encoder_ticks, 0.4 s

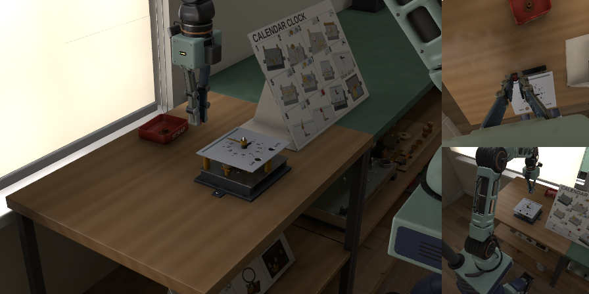R joints -11 32 -4 84 2 63 6, 577 74 136, 1 0 -100, 0 -100 0, 14. Torso joints 276. Base. Camera -144 1004 671, 51 -72 -46, -82 -58 0
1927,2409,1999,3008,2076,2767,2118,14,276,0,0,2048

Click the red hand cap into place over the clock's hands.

1938,2269,1994,3233,2069,2688,2098,0,276,0,0,2048
